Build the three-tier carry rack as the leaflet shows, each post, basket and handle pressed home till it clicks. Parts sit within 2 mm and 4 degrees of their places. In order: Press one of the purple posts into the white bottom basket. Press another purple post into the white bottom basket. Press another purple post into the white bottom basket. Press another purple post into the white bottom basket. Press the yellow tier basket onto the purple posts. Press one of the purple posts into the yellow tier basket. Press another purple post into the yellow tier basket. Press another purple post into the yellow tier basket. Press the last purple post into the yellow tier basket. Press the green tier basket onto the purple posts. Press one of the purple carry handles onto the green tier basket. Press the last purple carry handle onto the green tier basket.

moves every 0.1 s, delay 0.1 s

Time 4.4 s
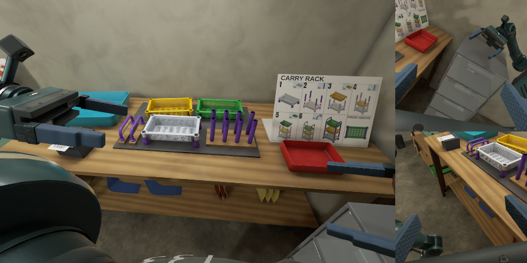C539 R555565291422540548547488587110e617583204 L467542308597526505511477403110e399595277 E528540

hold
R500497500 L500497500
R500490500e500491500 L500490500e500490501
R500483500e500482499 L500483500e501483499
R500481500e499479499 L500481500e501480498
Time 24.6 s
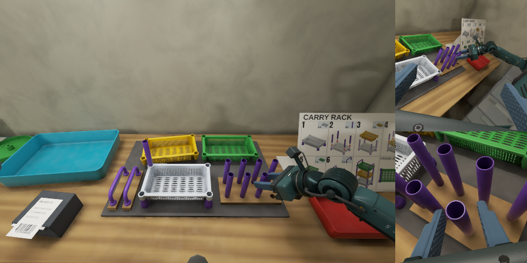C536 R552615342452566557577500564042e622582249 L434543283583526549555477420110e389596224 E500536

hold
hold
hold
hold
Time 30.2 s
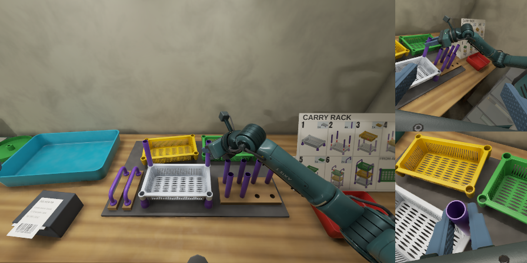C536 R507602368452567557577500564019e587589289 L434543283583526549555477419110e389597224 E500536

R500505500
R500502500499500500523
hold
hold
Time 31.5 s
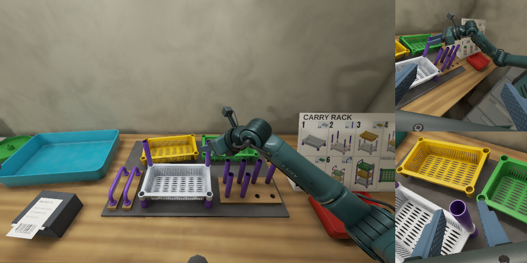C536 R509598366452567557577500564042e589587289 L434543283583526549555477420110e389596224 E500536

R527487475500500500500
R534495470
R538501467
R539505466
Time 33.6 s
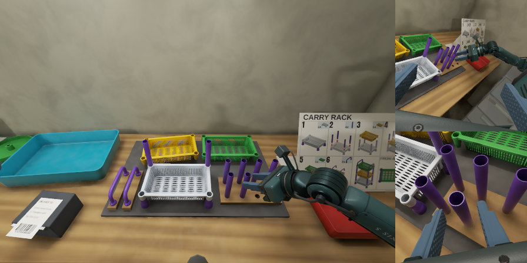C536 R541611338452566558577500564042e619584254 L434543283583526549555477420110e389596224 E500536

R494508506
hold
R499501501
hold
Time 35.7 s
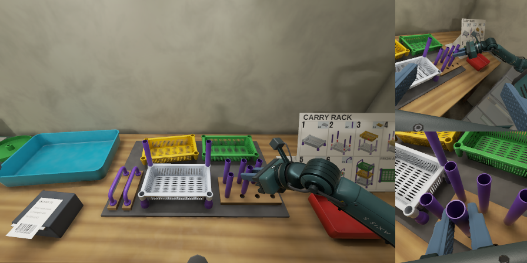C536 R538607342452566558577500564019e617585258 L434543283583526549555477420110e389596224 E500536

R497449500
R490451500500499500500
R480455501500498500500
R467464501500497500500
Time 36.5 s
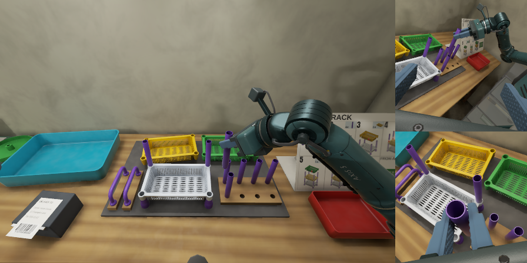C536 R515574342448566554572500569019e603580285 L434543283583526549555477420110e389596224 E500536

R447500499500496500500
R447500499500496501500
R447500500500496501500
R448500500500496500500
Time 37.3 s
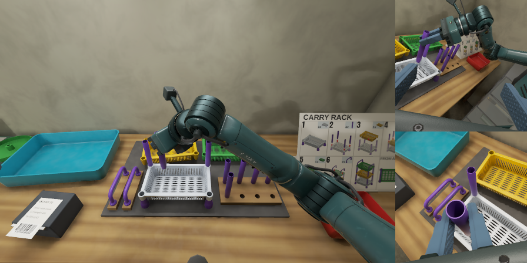C536 R468574341442567547563500578019e565578303 L434543283583526549555477420110e389596224 E500536

R453514500500496500500
R467526500
R483536500500499501500
R494532500500499501500
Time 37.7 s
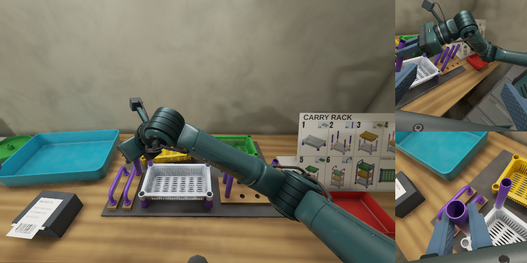C536 R450583341440567544559500581019e550578303 L434543283583526549555477420110e389596224 E500536

R499522500
R501511500
hold
hold
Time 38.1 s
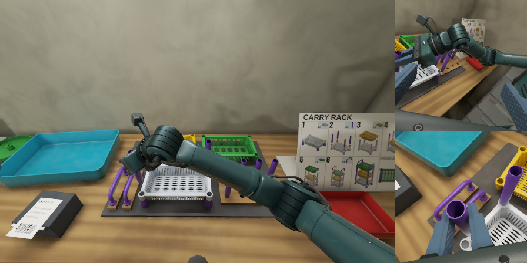C536 R449591341439566544559500581019e551583301 L434543283583526549555477420110e389596224 E500536

hold
R501504493
R502508486
R503510486
R502510489
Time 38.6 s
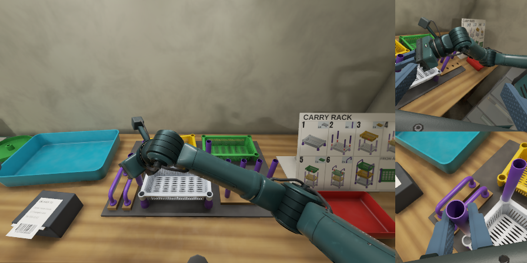C536 R450592339439567544559500581019e552584300 L434543283583526549555477420110e389596224 E500536

R500509494
R500509498
R500509500
R500509500
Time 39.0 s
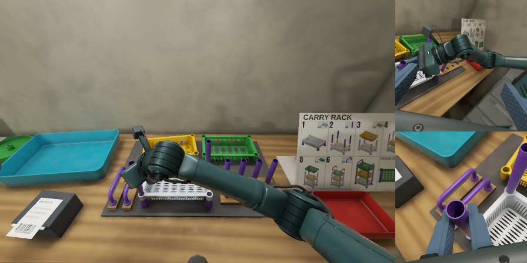C536 R450597335439566544559500581019e553587298 L434543283583526549555477420110e389596224 E500536

R500509500
R501508500501500500500
R501505500
hold
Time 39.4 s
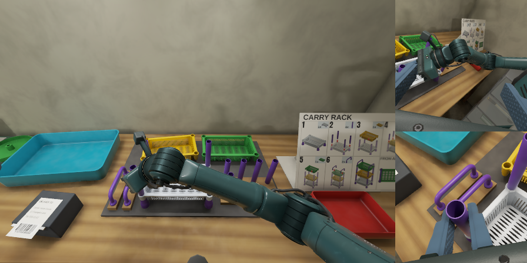C536 R450600335439566544559500581019e554589297 L434543283583526549555477420110e389596224 E500536

hold
hold
R500504500
R500508500499500499500
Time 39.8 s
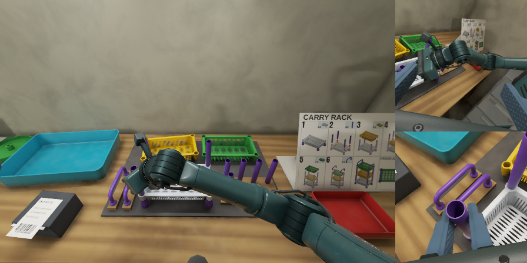C536 R451601335439566544559500581019e554589296 L434543283583526549555477420110e389596224 E500536

R500509500
R500511500499500498500
R500513500
R501514500498500498500
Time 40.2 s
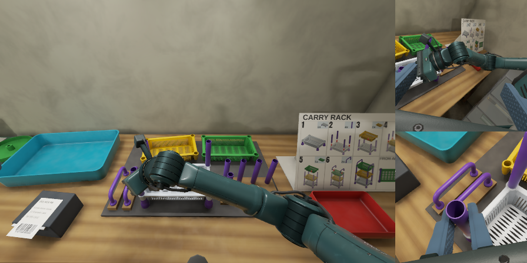C536 R450602335440566544559499581019e554589296 L434543283583526549555477420110e389596224 E500536

R501514500
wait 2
R500511501
R500507501499500499500
R500504501
R500501501499500500523
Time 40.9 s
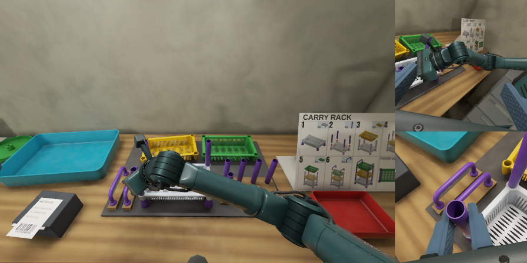C536 R450602335439566544559499581019e554590296 L434543283583526549555477420110e389596224 E500536

hold
R500501500
hold
hold
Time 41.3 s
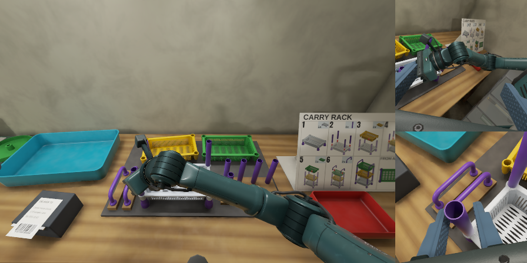C536 R451603335439566544559500581037e554590296 L434543283583526549555477420110e389596224 E500536

hold
R500498500
R502492498
R505485496
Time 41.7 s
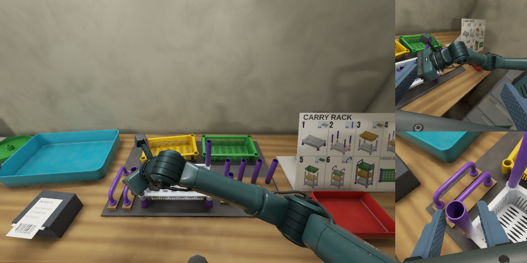C536 R451602335439566544559500581042e554589296 L434543283583526549555477420110e389596224 E500536

R509477495
R513472494
R523477495500502500500
R533485497500503499500
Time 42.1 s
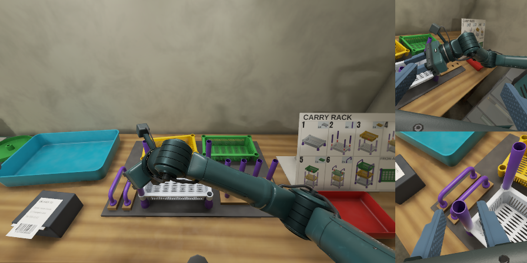C536 R454593333439566544558500581042e557587298 L434543283583526549555477420110e389596224 E500536

R542493499500503499500
R547498502500504500500
R549502502499505500500
R550502502499505499500
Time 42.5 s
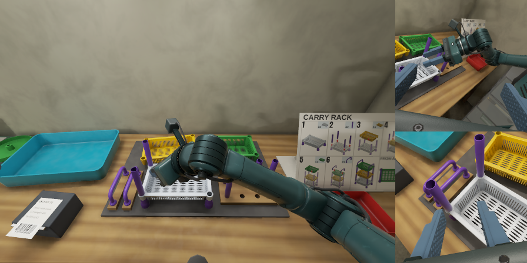C536 R475589332442566548564500577042e571587297 L434543283583526549555477420110e389596224 E500536

R550503502499505499500
R550504502499505499500
R550504501499505499500
R550504502500505499500
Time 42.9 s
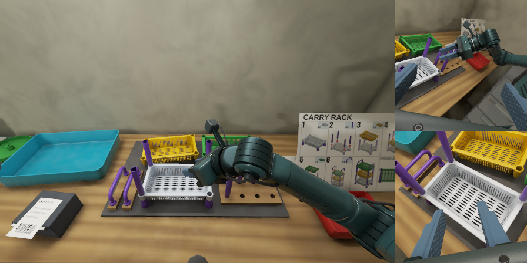C536 R497590333447568551569500572042e590587289 L434543283583526549555477420110e389596224 E500536

R550507502500504500500
R549509502499504500500
R548513501499505499500
R543518501500504499500
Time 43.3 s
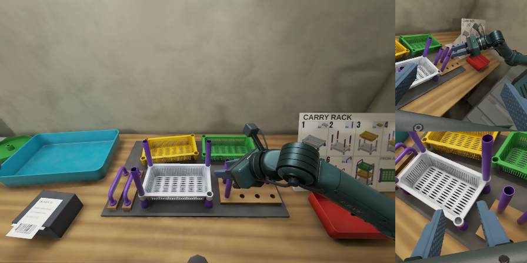C536 R519593334451568554574500567042e609583276 L434543283583526549555477420110e389596224 E500536

R528528502500503499500
R512534504
R501528505
R497518505
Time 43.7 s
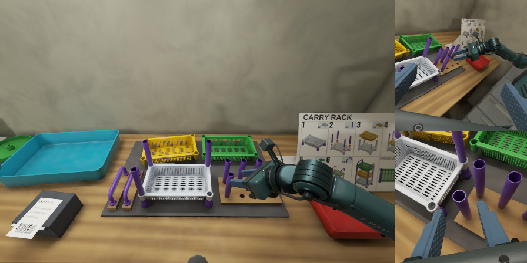C536 R530604335453569556577500564042e617581264 L434543283583526549555477420110e389596224 E500536

R497509503
hold
hold
hold
R498503503
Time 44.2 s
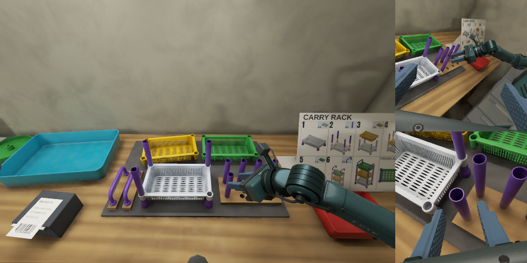C536 R529609337454569556577500564042e616583264 L434543283583526549555477420110e389596224 E500536

R495507506
R492512509
R491514511
R492511510
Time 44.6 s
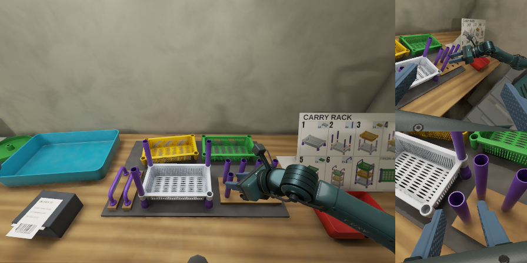C536 R527612339454569556577500564042e613586265 L434543283583526549555477420110e389596224 E500536

R494508506
R497504503
hold
hold
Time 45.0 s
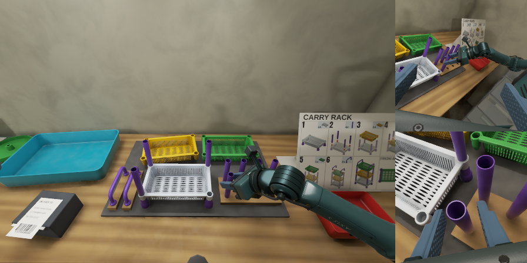C536 R524615342454569556577500564042e610588267 L434543283583526549555477420110e389596224 E500536

R501500500500500500468
hold
hold
hold
hold
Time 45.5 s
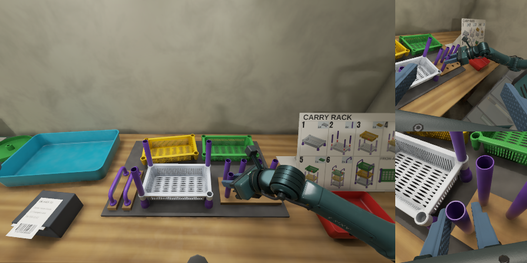C536 R524615342454569556577500564023e610588267 L434543283583526549555477420110e389596224 E500536

hold
hold
hold
R500492500
R500482500
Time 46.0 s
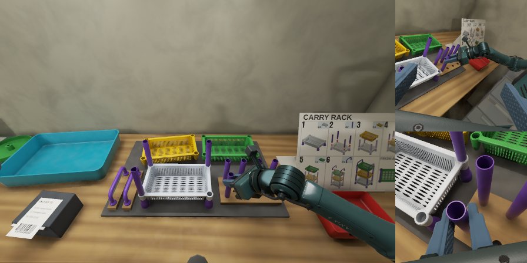C536 R524615342454569556577500564019e610588267 L434543283583526549555477420110e389596224 E500536

R500470500
R498461500
R492456500
R484457500499499500500
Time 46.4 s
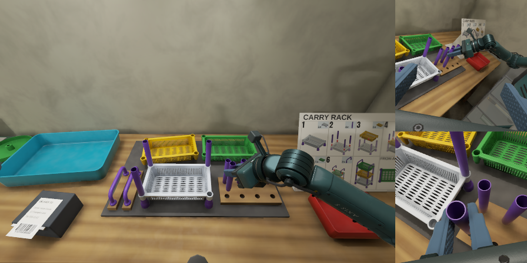C536 R524601342454569556577500564019e610585271 L434543283583526549555477420110e389596224 E500536

R472471500
R464486500500498500500
R471498500500498500500
R483504500
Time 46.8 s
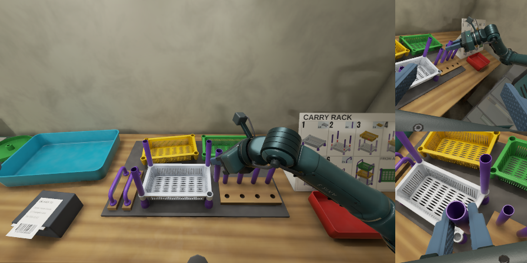C536 R513590342453569554575500566019e601584283 L434543283583526549555477420110e389596224 E500536

R492504500
hold
hold
hold
R499504492
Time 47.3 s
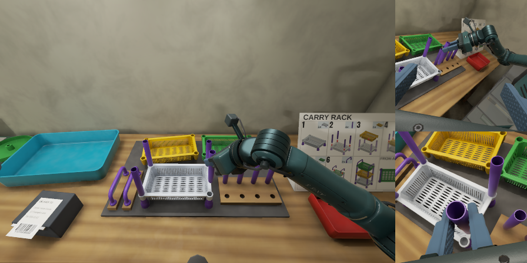C536 R508591342452569554575500566019e597585285 L434543283583526549555477420110e389596224 E500536

R498508485
R498510486
R499510489
R500509494
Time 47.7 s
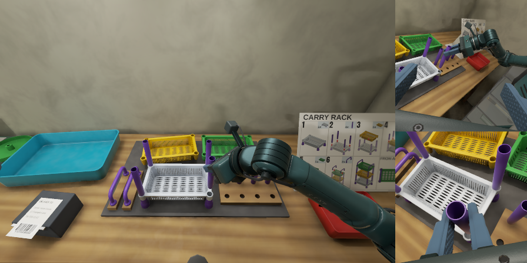C536 R508593338452569554575500566019e598587283 L434543283583526549555477420110e389596224 E500536

R500509498
R500509500
R500509500
R500509500
